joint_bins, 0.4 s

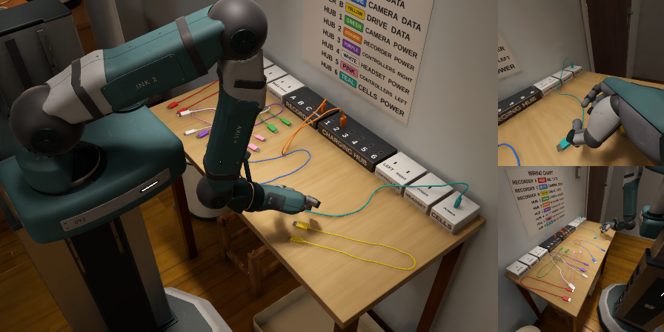R joints -68 66 132 -78 65, 197 439 63, -29 74 -61, 93 37 0, 17, tips 17 25 106, 17 69 107, 6 44 74. Torso joints 699. Base. Camera 781 -94 897, -61 41 -68, 59 80 -5

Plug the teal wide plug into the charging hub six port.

126 123 129 137 118 42 128 129 128 128 128 128 128 128 128 128 128 128 128
